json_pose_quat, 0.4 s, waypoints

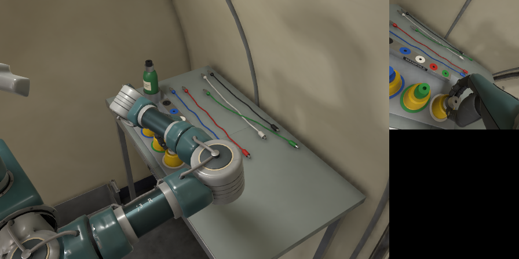R 500 60 78, 2 -1 -100, 94 -33 2, 25, tips 15 28 124, 24 67 125, 6 69 125, -10 42 59, -22 41 53. Base. Camera 75 -530 794, 49 56 -67, 75 -66 0
{"arm": {"position": [0.500, 0.060, 0.078], "rotation": [0.011, 0.816, 0.578, 0.003], "gripper": 0.025, "thumb": [0.015, 0.028, 0.124], "index": [0.024, 0.067, 0.125], "middle": [0.006, 0.069, 0.125], "ring": [-0.010, 0.042, 0.059], "little": [-0.022, 0.041, 0.053]}, "base": [0.000, 0.000, 0.000]}

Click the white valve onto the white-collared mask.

{"arm": {"position": [0.502, 0.058, 0.102], "gripper": 0.026, "thumb": [0.015, 0.027, 0.124], "index": [0.024, 0.068, 0.125], "middle": [0.006, 0.068, 0.125], "ring": [-0.010, 0.039, 0.064], "little": [-0.021, 0.039, 0.058]}}
